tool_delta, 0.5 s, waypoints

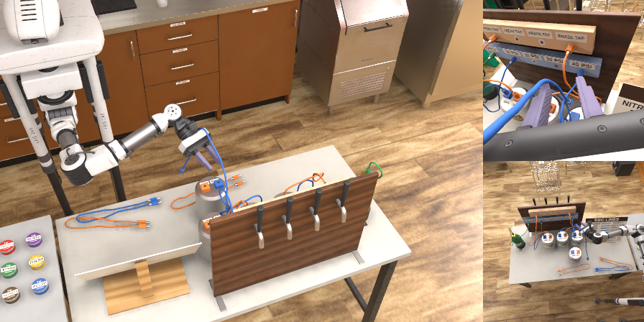R -82 1266 1244, 64 46 -61, -66 -7 -75, 36. Base. Camera 2450, 1 71 71, 100 -1 0

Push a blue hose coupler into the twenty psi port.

R500500500500499500500 B485548500
